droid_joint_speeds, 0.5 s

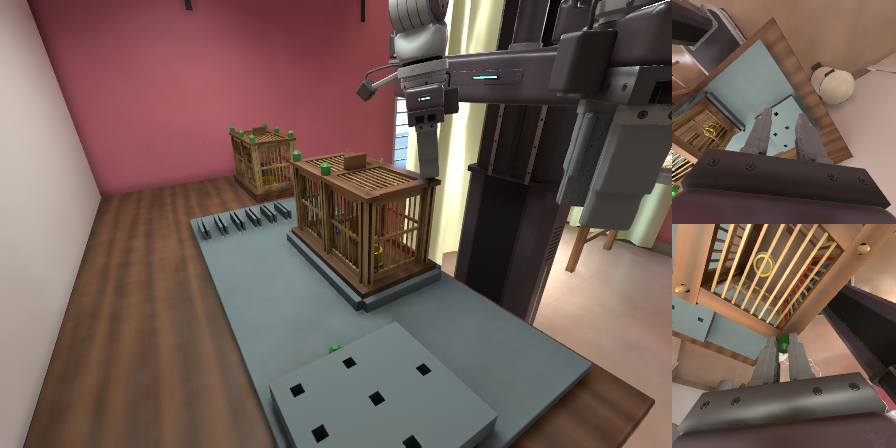R joints -46 28 30 103 27 20 -115, 277 87 1003, -11 11 -99, -71 -71 0, 17. L joints 26 21 28 107 0 23 -71, 366 341 1045, 1 0 -100, 71 71 0, 34. Torso joints 853. Base. Camera 650 434 1137, -45 -79 -43, -86 51 -3

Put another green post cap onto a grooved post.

[0.00, 0.01, 0.00, 0.00, 0.00, 0.00, 0.00, 0.66, 0.00, 0.00, 0.00, 0.00, 0.00, 0.00, 0.00, 0.63, 0.000, 0.000, 0.000, 0.000]
